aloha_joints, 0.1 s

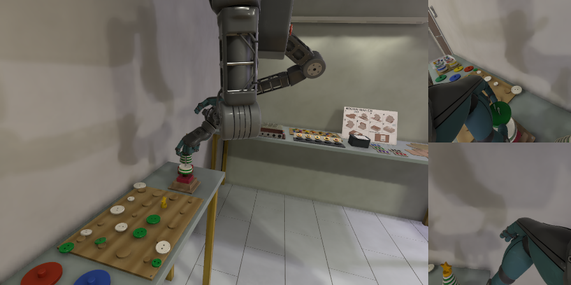R joints -65 22 20 129 93 -20 -32, 259 -304 266, 31 52 -79, 95 -20 24, 96, tips 15 -12 123, 21 106 124, 4 106 125, -13 107 122. L joints -9 4 -68 94 -47 -97 136, 250 -30 140, 32 -17 -93, -47 -88 0, 28, tips 15 -18 110, 15 -77 111, 6 -45 63, -11 -43 56. Torso joints 768. Base. Camera -83 799 479, 24 -92 -30, -96 -27 7
[-0.150, 0.077, -1.191, 1.634, -0.816, -1.690, 2.381, 0.29, 0.015, -0.018, 0.110, 0.015, -0.077, 0.111, 0.006, -0.045, 0.063, -0.011, -0.043, 0.056, -1.137, 0.381, 0.350, 2.259, 1.617, -0.351, -0.560, 1.00, 0.015, -0.012, 0.123, 0.021, 0.106, 0.124, 0.004, 0.106, 0.125, -0.013, 0.107, 0.122, 0.768, 0.000, 0.000, 0.000]

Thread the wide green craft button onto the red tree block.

[-0.130, 0.059, -1.193, 1.498, -0.797, -1.612, 2.463, 0.14, 0.016, -0.026, 0.109, 0.017, -0.069, 0.109, 0.006, -0.045, 0.063, -0.011, -0.043, 0.056, -1.139, 0.381, 0.352, 2.262, 1.615, -0.351, -0.556, 1.00, 0.015, -0.012, 0.123, 0.021, 0.106, 0.124, 0.004, 0.106, 0.125, -0.013, 0.107, 0.122, 0.767, 0.000, 0.000, 0.000]
